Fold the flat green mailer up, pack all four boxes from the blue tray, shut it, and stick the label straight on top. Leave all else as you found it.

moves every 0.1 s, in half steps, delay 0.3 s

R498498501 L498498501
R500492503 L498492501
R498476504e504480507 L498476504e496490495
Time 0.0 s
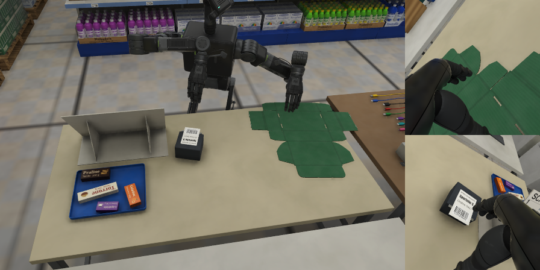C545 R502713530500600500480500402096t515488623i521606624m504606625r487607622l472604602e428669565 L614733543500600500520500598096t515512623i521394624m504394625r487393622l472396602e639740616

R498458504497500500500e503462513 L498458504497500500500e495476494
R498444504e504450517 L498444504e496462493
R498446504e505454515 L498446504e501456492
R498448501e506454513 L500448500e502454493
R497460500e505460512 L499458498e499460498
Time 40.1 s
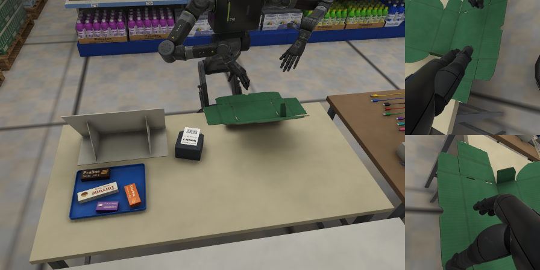C545 R554742596495600502593505463096t522492624i521606624m504607625r487610620l471605602e457704611 L634725627509599511562486577028t555396574i527356597m504349606r483355598l461379588e686671705

R523460428499486496500 L443570535500488500500
R529482407499482496500 L441574535500488500500
R532496396499480496500 L441574535500488500500
R534500395499480496500 L441572535500488500500
R534498395499480496500 L441574535500486500500
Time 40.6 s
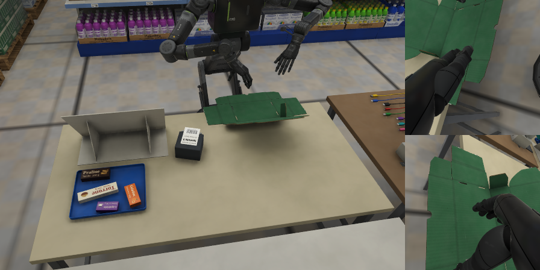C545 R558735585496600501595504470096t515488623i521605624m504606626r488607621l473601604e463700605 L625737632508599512557486581028t555396574i527356597m504349606r483355598l461379588e685678705

R532502402499480496500 L441574535498488501500
R519532433497486497500 L442576528496492501500
R505566475 L449578517494498502500
R496586498 L455584499490508506500
R497588503 L466584485484518509500
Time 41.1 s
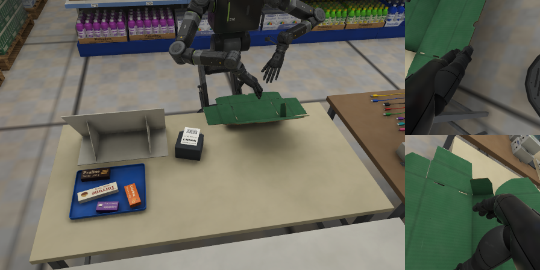C545 R568736559499600501599501488096t515488623i521605624m504606626r488607621l473601604e478698597 L610757641506599513548486587028t555396574i527356597m504349606r483355598l461379588e678697706

R498582501 L481556484487516506500
R498574501 L494520492
R497556500
R498536501 L499498496
R500524500 L486500475
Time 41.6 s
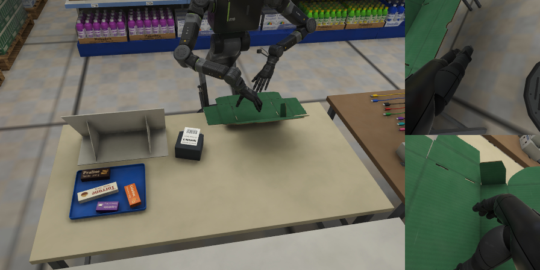C545 R568758558500600500599500489096t515488623i521605624m504606626r488607621l473601604e480706601 L601775639502600503555496583028t555396574i527356597m504349606r483355598l461379588e671706707

R498526501 L473500450
R496526501m500502500 L472482440
L482458442
Rm500502501 L491436452503500497500l498496495
L497424463508500494500r499499498
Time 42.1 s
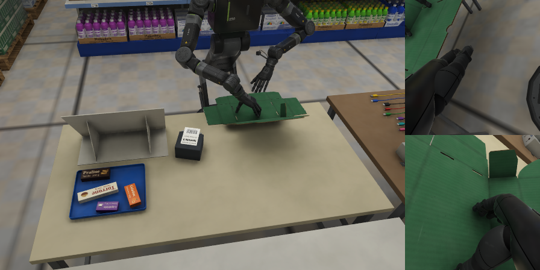C545 R569764558502600499599497488096t515488623i521605624m504605624r488607621l473601604e481709603 L598775633502600503555496583028t555396574i527356597m504349606r483355598l461380589e668712701

L501424465512500492500l498495493
Rm502502502 L503428458513500491500r499498498l498495493
Rt499499500m503502502 L507434447512502490500r499499499l498495492
Rt498499500 L509444440512502490500l498495492
Rt498499499m503502501 L511458436512500490500r500501501l498495491
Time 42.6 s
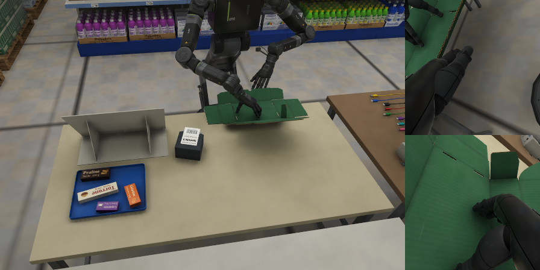C545 R569764557502600498599498488096t516488623i521605624m502606624r488607621l473602604e482709603 L597760624506599511555487583028t555396574i527356597m504349606r482356598l461381590e667713686

Rm503502501 L508472435511500491500
R495524507 L509486440509500492500r500499499
Rt497499499 L508498448509498492500l500501502
L507502462506498495500r496496495l501502504
Rt497501500m503502501 L505502475503498497500r495495495l501503505
